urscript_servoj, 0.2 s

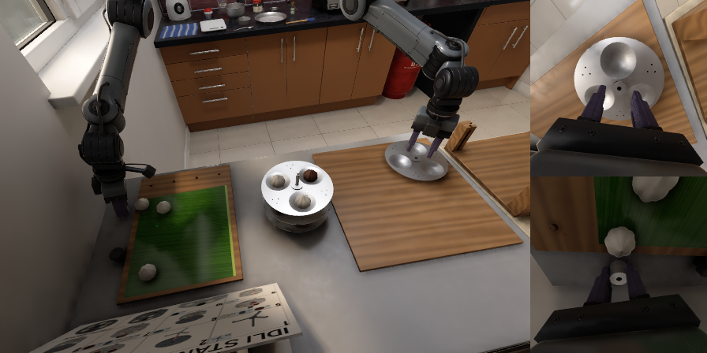R joints -21 15 15 82 -12 -58 79, 257 -488 24, 5 -24 -97, 98 22 0, 28. L joints -16 3 26 89 -37 -73 -35, 284 391 62, 0 0 -100, 72 70 0, 45. Torso joints 719. Base. Camera 755 -148 587, -67 10 -74, 20 98 -5
servoj([-0.3745, 0.2650, 0.2639, 1.4243, -0.2008, -1.0142, 1.3807]) # right
rq_move(178) # right
servoj([-0.2786, 0.0584, 0.4555, 1.5596, -0.6393, -1.2760, -0.6111]) # left
rq_move(132) # left
set_torso([0.719])
set_base([0.000, 0.000, 0.0000])

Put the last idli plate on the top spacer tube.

servoj([-0.3775, 0.2637, 0.2676, 1.4326, -0.2038, -1.0193, 1.3811]) # right
rq_move(211) # right
set_base([0.000, 0.000, 0.0002])
